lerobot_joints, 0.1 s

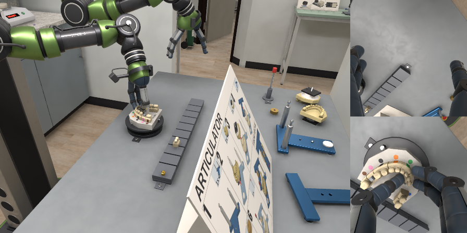R joints -42 11 83 -40 -90 -96, 470 30 70, 0 -1 -100, -72 69 -1, 10, tips 0 -14 145, 12 13 147, -12 12 147. L joints 9 6 105 -17 -75 -154, 547 327 164, 0 0 -100, 81 58 0, 126, tips 0 75 146, 12 -73 147, -12 -73 147. Torso joints 829. Base. Camera 773 -628 500, -23 81 -54, 96 28 2
{"right_j1.pos": -41.8, "right_j2.pos": 10.6, "right_j3.pos": 83.1, "right_j4.pos": -40.4, "right_j5.pos": -90.0, "right_j6.pos": -96.0, "right_grip.pos": 8, "right_thumb_x.pos": 0.0, "right_thumb_y.pos": -14.2, "right_thumb_z.pos": 145.1, "right_index_x.pos": 11.5, "right_index_y.pos": 12.6, "right_index_z.pos": 146.5, "right_middle_x.pos": -11.5, "right_middle_y.pos": 12.5, "right_middle_z.pos": 146.8, "left_j1.pos": 9.0, "left_j2.pos": 6.3, "left_j3.pos": 104.5, "left_j4.pos": -17.2, "left_j5.pos": -74.5, "left_j6.pos": -154.3, "left_grip.pos": 100, "left_thumb_x.pos": 0.0, "left_thumb_y.pos": 74.7, "left_thumb_z.pos": 145.7, "left_index_x.pos": 11.5, "left_index_y.pos": -73.2, "left_index_z.pos": 146.5, "left_middle_x.pos": -11.5, "left_middle_y.pos": -73.3, "left_middle_z.pos": 146.7, "t1.pos": 828.7, "forward.pos": 0.0, "left.pos": 0.0, "turn_left.pos": 0.0}

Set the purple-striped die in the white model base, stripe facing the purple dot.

{"right_j1.pos": -41.8, "right_j2.pos": 10.7, "right_j3.pos": 83.1, "right_j4.pos": -40.4, "right_j5.pos": -90.0, "right_j6.pos": -96.0, "right_grip.pos": 9, "right_thumb_x.pos": 0.0, "right_thumb_y.pos": -16.2, "right_thumb_z.pos": 145.2, "right_index_x.pos": 11.5, "right_index_y.pos": 14.6, "right_index_z.pos": 146.5, "right_middle_x.pos": -11.5, "right_middle_y.pos": 14.5, "right_middle_z.pos": 146.8, "left_j1.pos": 9.0, "left_j2.pos": 6.3, "left_j3.pos": 104.5, "left_j4.pos": -17.2, "left_j5.pos": -74.5, "left_j6.pos": -154.3, "left_grip.pos": 100, "left_thumb_x.pos": 0.0, "left_thumb_y.pos": 75.0, "left_thumb_z.pos": 145.6, "left_index_x.pos": 11.5, "left_index_y.pos": -73.7, "left_index_z.pos": 146.3, "left_middle_x.pos": -11.5, "left_middle_y.pos": -73.7, "left_middle_z.pos": 146.5, "t1.pos": 828.7, "forward.pos": 0.0, "left.pos": 0.0, "turn_left.pos": 0.0}
